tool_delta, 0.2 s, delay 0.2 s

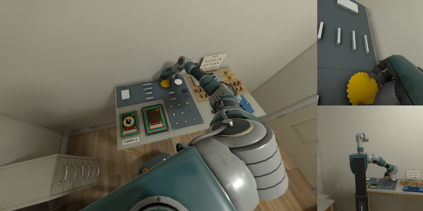R 53 631 566, -1 100 1, -95 -1 30, 37, tips 15 12 124, 15 83 126, 7 44 63, -10 42 56, -22 42 51. Base. Head -28 60. Camera 667, 0 87 49, 100 0 0

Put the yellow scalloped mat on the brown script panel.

R540500494500500500485t500507499i500493500m500500500r500500500l501499501 B500500500
